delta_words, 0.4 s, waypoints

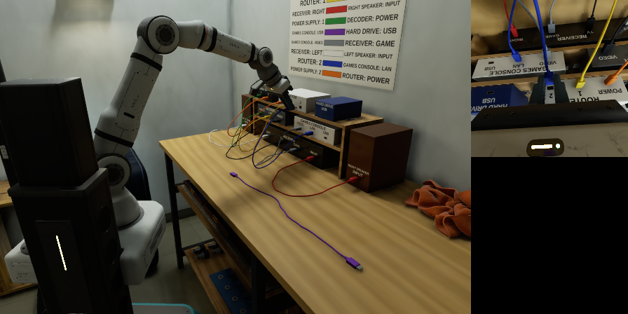R 199 266 1221, 52 81 26, -44 0 90, 14. Base. Camera 491, -1 36 93, 100 3 0

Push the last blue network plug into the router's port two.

R right 22 away 10 tipaway 0 close 14
